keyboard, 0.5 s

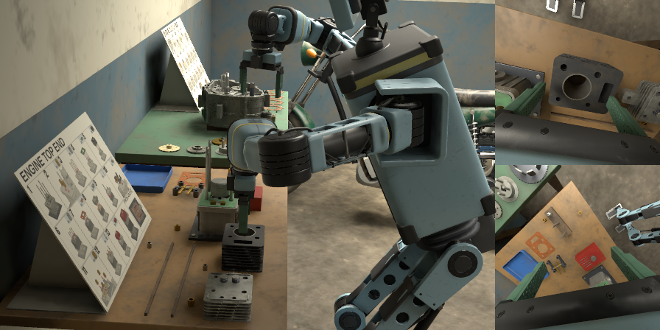R 54 443 2022, 0 100 0, 88 1 -48, 110. L 13 654 1518, 0 100 -1, -5 -1 -100, 105. Base. Camera 760, 1 32 95, 100 -3 0

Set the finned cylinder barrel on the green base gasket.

L> f26 w2 i1
